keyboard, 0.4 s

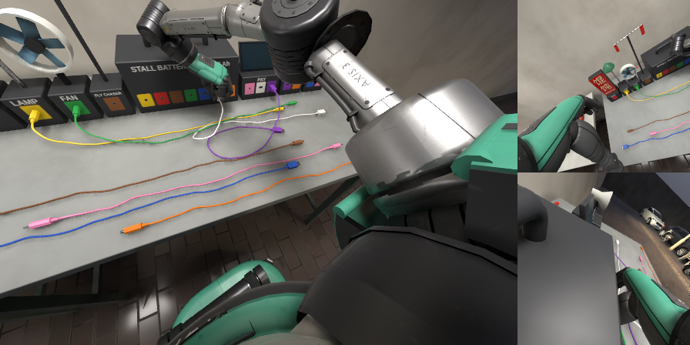R -90 337 515, 5 99 11, 99 -6 11, 8, tips 13 36 123, 24 61 126, 5 58 123, -10 43 56, -22 41 51. L -396 -51 43, 0 100 0, 56 0 -83, 96, tips 15 12 123, 21 -106 124, 4 -106 125, -13 -107 122, -28 -104 102. Base. Head -34 46. Camera 389, 10 82 56, 99 -12 0

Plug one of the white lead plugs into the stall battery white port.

R> a3 r1 w5 x8
